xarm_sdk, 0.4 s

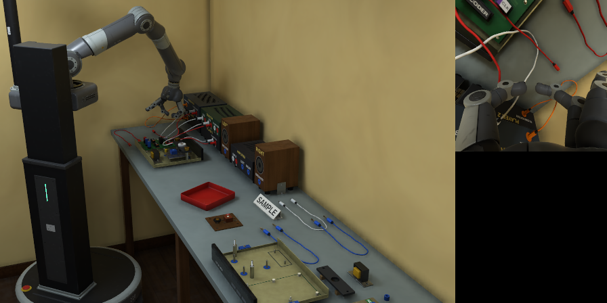R 648 -190 915, 9 20 -98, 2 98 20, 14, tips 0 -20 158, 30 123 159, 0 18 160, -30 124 157. Base. Camera -2004 -1589 1860, 87 35 -36, 37 -93 0
arm.set_servo_cartesian([648.1, -189.8, 914.5, 168.6, 4.9, 177.8])
arm.set_gripper_position(79)
arm.move_thumb(0.0, -19.9, 157.6)
arm.move_index(30.3, 122.6, 158.9)
arm.move_middle(0.0, 17.6, 160.0)
arm.move_ring(-30.3, 124.5, 156.9)
base.move(0.0, 0.0, 0.0)

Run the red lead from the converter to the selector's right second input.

arm.set_servo_cartesian([647.0, -117.1, 870.7, 174.3, 0.9, 214.0])
arm.set_gripper_position(82)
arm.move_thumb(0.0, -20.0, 158.2)
arm.move_index(30.3, 125.5, 156.1)
arm.move_middle(0.0, 18.1, 160.0)
arm.move_ring(-30.3, 124.8, 156.7)
